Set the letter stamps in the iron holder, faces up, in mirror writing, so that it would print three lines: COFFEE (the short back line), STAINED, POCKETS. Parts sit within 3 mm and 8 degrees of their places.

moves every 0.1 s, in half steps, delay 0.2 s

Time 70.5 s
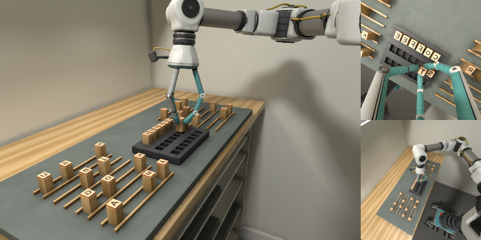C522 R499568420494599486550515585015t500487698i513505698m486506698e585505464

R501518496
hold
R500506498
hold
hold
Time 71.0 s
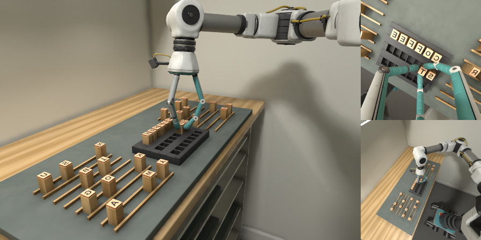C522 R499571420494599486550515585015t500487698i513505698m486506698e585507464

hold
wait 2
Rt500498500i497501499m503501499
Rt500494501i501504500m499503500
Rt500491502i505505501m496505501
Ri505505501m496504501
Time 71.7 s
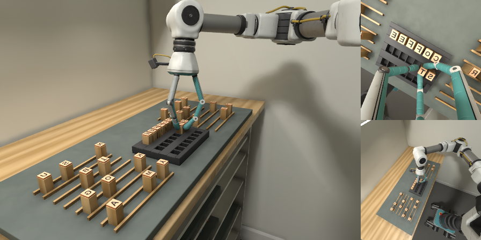C522 R499572420494599486550515585019t500485698i515506698m485507698e585507464

Rm497503501
R501496496
R501480496
R501462494
R491450469
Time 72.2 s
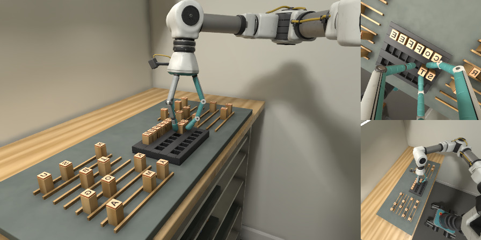C522 R499571420494599486550515585031t500478700i520511699m481511700e585507464

R481450436
R469462402e429488490
R461478381e410490483
R459490371
R459496367500498502500
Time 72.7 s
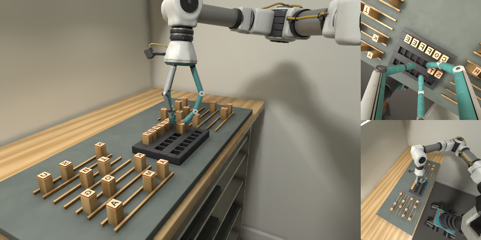C522 R494563407494599486550515585032t500478700i520511699m481512700e574504462

R459498367
R459498367
R459498367
R459498367500498502500
R459498367e395494433
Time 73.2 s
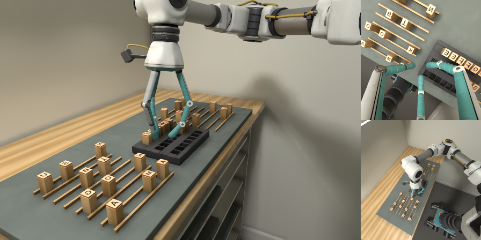C522 R485563379493599486549515586032t500478700i520511699m481512700e549504453

R459498367e400492428
R459498369
R459500369500498502500
R463506381
R468514398
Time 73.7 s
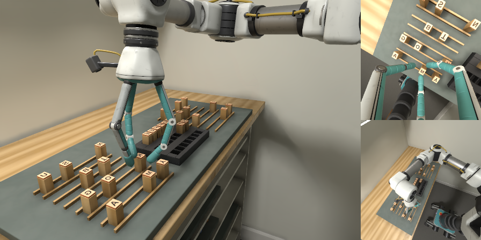C522 R476563352493599487548515587032t500478700i520511699m481512700e527502436

R480516430
R492514463
hold
hold
hold
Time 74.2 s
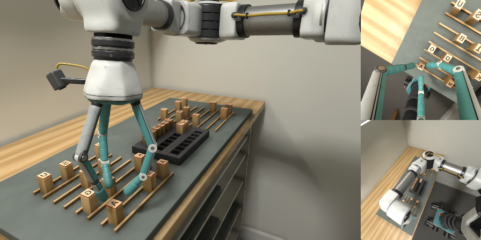C522 R472565338493599487547515587032t500478700i520511699m481512700e518503426

hold
R497514492
R496528489
R494536487
R496530487t500503500i498499500m502498500
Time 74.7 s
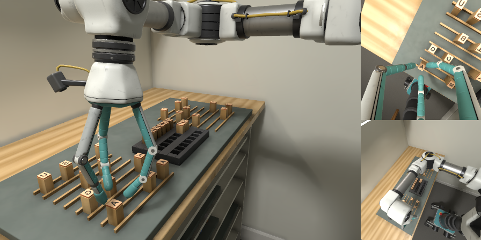C522 R471567338492599487547515587032t500478700i520511699m481512700e517504426

R496520490t500509500i493496500m507495500
R499512492t500511500i490494500m510494500
Rt500503499i496498499m504498499
Rt500502498i494498497m506498497
R502500498m507498497
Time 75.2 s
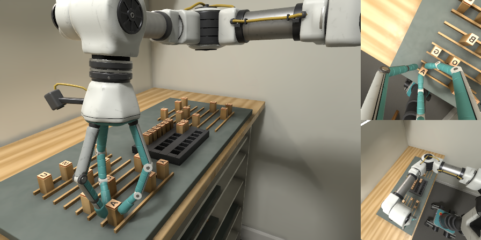C522 R470572336492599487547515587017t500488700i515507700m485507701e517507424

hold
hold
R502496498
R500478498
R502456500
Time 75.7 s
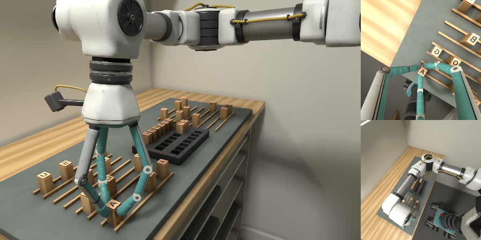C522 R471572336492599487547516587016t500489698i515507699m485506699e517507424

R504432510
R511420527
R521430563
R533452596
R541476619
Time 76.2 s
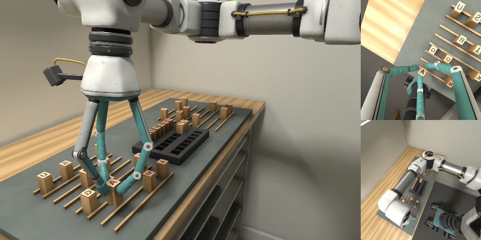C522 R472560341492599487547516587016t500489698i515507699m485506699e519501428

R545490628
R545496630500500498500
R543498629
R543498629
R543498629
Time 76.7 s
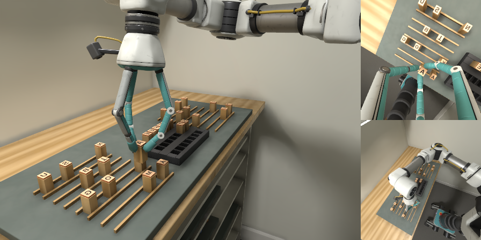C522 R481557368492599486547516587016t500489698i515507699m485506699e539501447

R545498628e618500561
R545498628
R543498629
R542498627
R538502615
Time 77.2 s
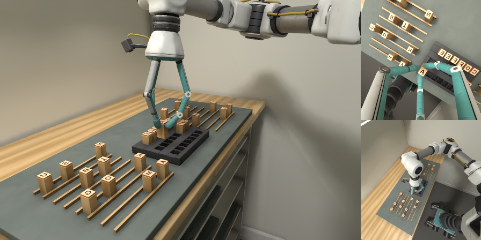C522 R491557398492599486547516587016t500489698i515507699m485506699e564502459

R533504598
R521504563
R512504532
hold
hold
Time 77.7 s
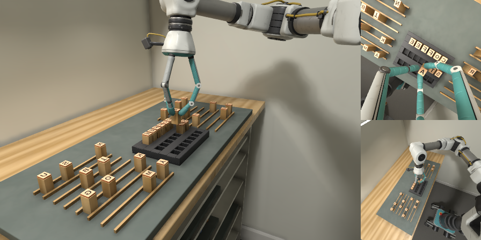C522 R496558414493599486547516587016t500489698i515507699m485506699e579503463

hold
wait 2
R502512498498498502500
R504526497496496503500
R504538497494496503500
R502540498
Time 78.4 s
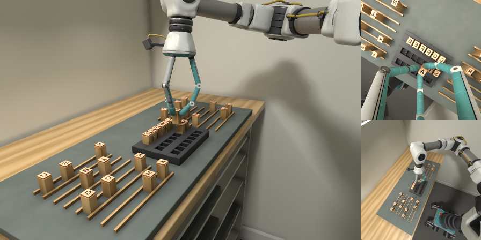C522 R496560415492599486547516587016t500489698i515507699m485506699e580504463

R502532498
R502524498
R502518498
R500516498
R499518496
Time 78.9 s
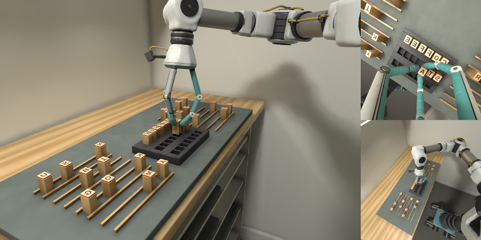C522 R496567415492598483545519587016t500489698i515507699m485506699e582507463

R501518496e508500501
R501514496
hold
hold
hold
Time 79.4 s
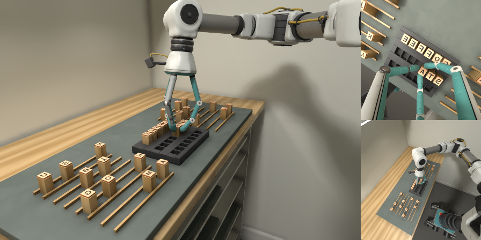C522 R496571415492598483545519587016t500489698i515507699m485506699e582507463

Rm506499498
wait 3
Rt500498500i496500499m504500499
Rt500493501i500502500m500502500
Rt500490502i503504501m496504501
Ri504504501m496505501
Ri503503500m496504500
Rt500499500m498501500
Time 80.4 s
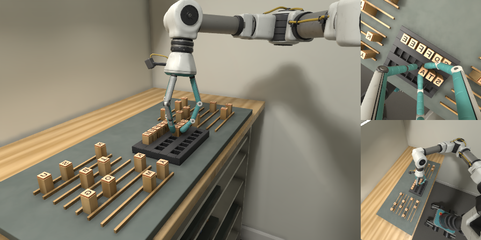C522 R496571415491598483545519587029t500479700i518510699m482510700e582507463

Rt500499500
R502496498
R502484498m501500500
R502468500
R511454516
R523450541502500500500
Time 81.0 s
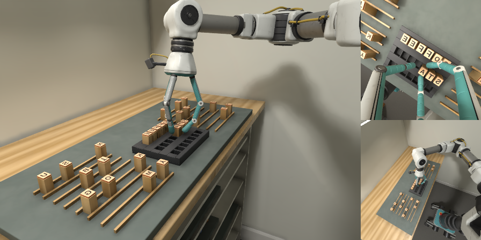C522 R496570415492598483545519587032t500478700i520511699m480511700e583507463

R538460568
R550476587502502500500
R556490598504502497500
R556498602
R550506591504502497500
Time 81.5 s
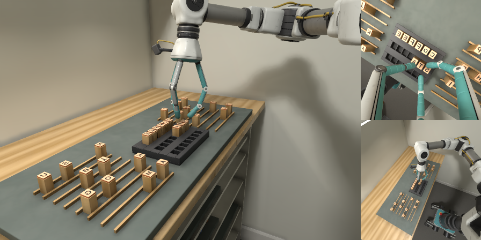C522 R504563429492598484546518587032t500478700i520511699m481511700e594504464

R542514576
R529516550
R515512526
R505506507
R502502498502500500500
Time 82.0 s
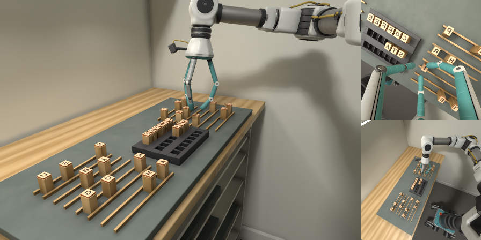C522 R512565444492599485547516587032t500478700i520511699m481511700e605504464

hold
hold
hold
R497512492
R496526487
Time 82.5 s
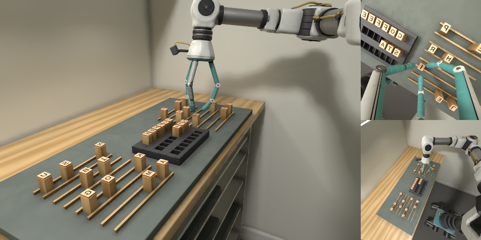C522 R512566444493599486547516587032t500478700i520511699m481511700e605504464

R495532485
R496528487t500503500i498499501m503498500
R496520490t500509500i494496501m507495500
R497512492t500512500i490494500m510494500
Rt500503499i496497499m504498499
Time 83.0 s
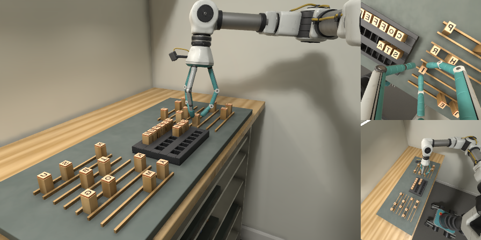C522 R511571443493599486547516587028t500480700i519511700m483510700e604506464

Rt500501498i494497497m506498497
Ri494498497m507498497
R502498498
hold
R502494498
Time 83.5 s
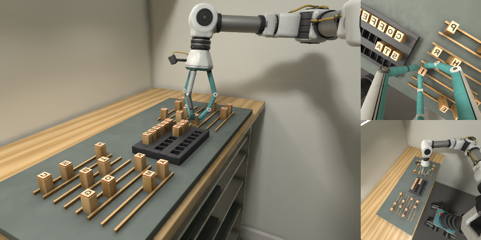C522 R511573442493599486547516587017t500488698i516506699m485506699e604506464

R502476498m506499498
R499454494
R493430483e488478502
R484418464
R466430433
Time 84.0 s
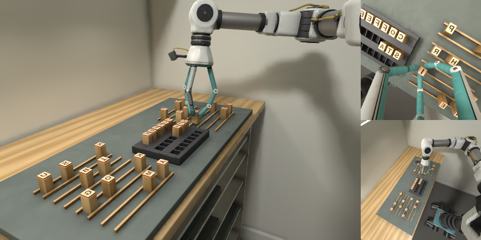C522 R510565441492599486547516587017t500488698i516506699m486506699e603504464

R451452403
R439476381
R434490376
R439498385
R450504401e421500489
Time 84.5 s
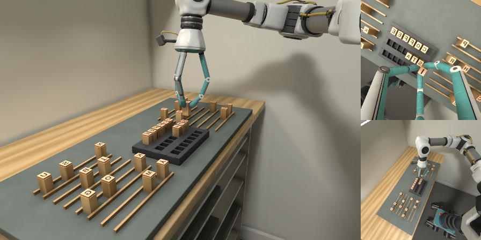C522 R499557421493599486547515587017t500488698i516506699m486506699e586502464

R468504434
R484504464
hold
hold
hold
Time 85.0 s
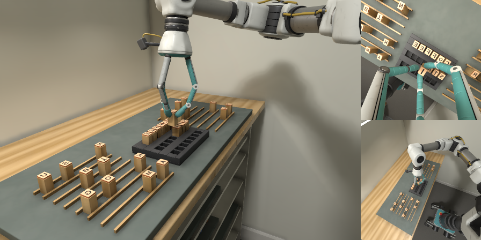C522 R493558410493599487547515587017t500488698i516506699m486506699e575502462

R501498496
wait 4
R502512498500498502500
R504526497499498504500
R504538497
R504540499
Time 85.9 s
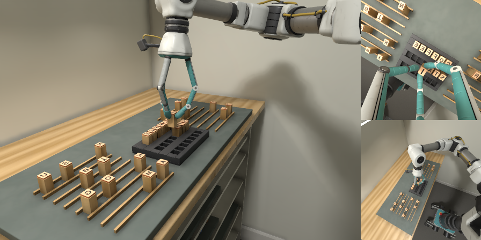C522 R493561410492599486546516587017t500488698i516506699m486506699e576503463

R502534498
R502526498
R499518496
R502516498
R500516498
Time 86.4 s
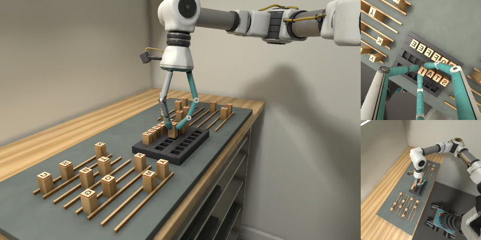C522 R494568410491599485546517587017t500488698i516506699m486506699e577506463

R502518498
hold
R501506496
hold
hold
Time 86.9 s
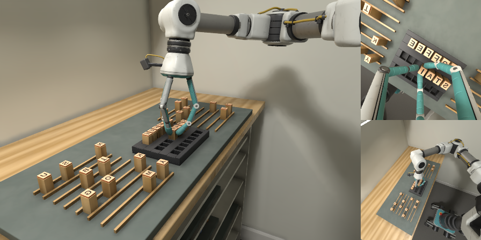C522 R494571410491599485546517587017t500488698i516506699m486506699e578508463

R500498498
hold
hold
Ri494500498
Rt500496501i498502499m502502499
Rt500492501i502504500m497504500
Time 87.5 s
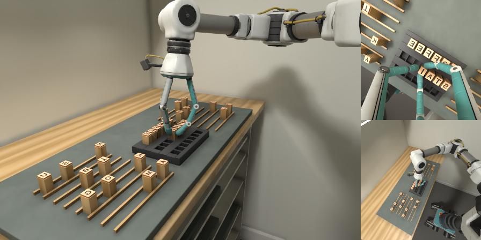C522 R494571410491599485546517587017t500488698i516506699m486506699e578508463

Rt500491502i503504501m495505501
Rt500494501i503504501m495504501
Ri502502500m498502500
R501490496i501500500
R501472496
